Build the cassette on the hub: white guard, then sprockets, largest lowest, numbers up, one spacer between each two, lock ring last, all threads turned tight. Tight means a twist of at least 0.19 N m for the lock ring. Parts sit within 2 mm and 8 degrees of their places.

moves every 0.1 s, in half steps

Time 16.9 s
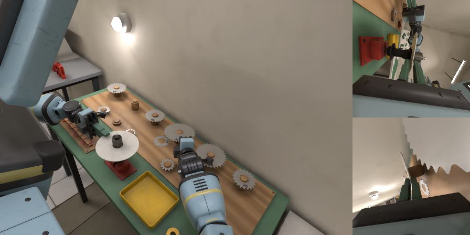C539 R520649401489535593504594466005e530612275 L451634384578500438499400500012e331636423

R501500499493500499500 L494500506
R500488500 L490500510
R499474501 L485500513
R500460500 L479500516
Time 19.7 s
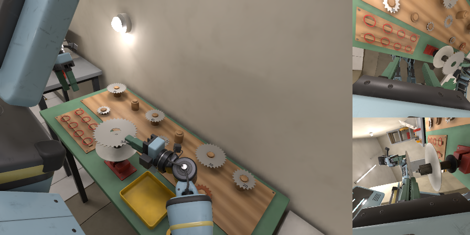C539 R472618367417500555500600500001e520633262 L410606418526595481578468447060e330593438

L467478526520498531500e533470512
L474498522520498528500e523474508
L479520516517500525500e513480504
R500500500501498501500 L489530509513500518500e504486501
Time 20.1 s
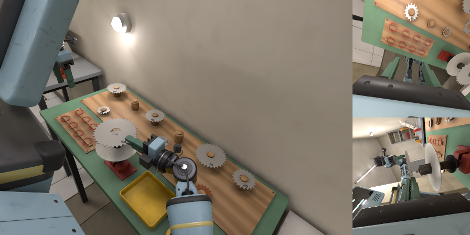C539 R472618367417500555500600500001e520633262 L404605423506600496583493445060e335588440

L494528503509500511500e499484499
L497518500504500507500
L500506500
hold
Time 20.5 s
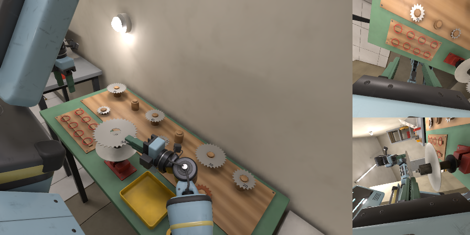C539 R472618367416500554500600500001e520633262 L404609423500600500583500445060e335586440

L500500500
hold
R500506500503502503500
R501514501503502506500e484522496
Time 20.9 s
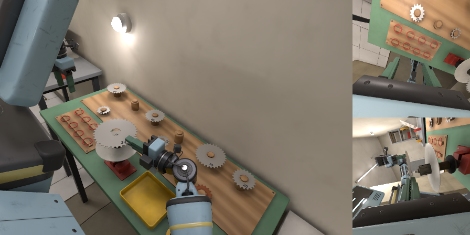C539 R472619367417499555499600501001e520634262 L404609423500600500583500445060e335586440

R501520501504502507500e477532498
R501524501504502507500e474536498
R501524501504502507500e474534498
R501518501506502506500e476530499
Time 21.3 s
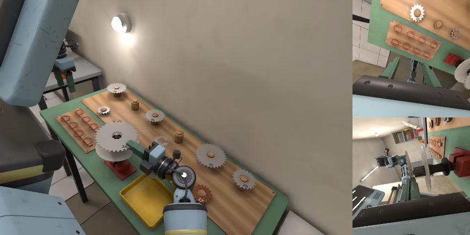C539 R472624368417493556495600504001e515641262 L404609423500600500583500445060e335586440

R500514500e480524500
R500512500e484520502
R499508501e487516504
R497502503e489514506
